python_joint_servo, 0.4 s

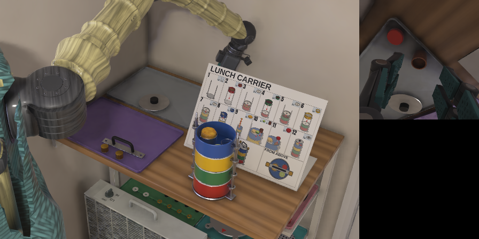R joints 107 31 -40 62 -127 68 32, 682 -800 968, 11 33 -94, -96 29 -1, 55. Torso joints 815. Base. Camera -882 -269 1985, 79 -20 -59, -23 -97 2
arm.servo_j([1.869, 0.549, -0.706, 1.090, -2.209, 1.187, 0.550])
arm.gripper.move(0.055)
torso.move(0.815)
base.move(0.000, 0.000, 0.000)

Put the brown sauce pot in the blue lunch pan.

arm.servo_j([1.854, 0.516, -0.663, 1.140, -2.190, 1.131, 0.545])
arm.gripper.move(0.044)
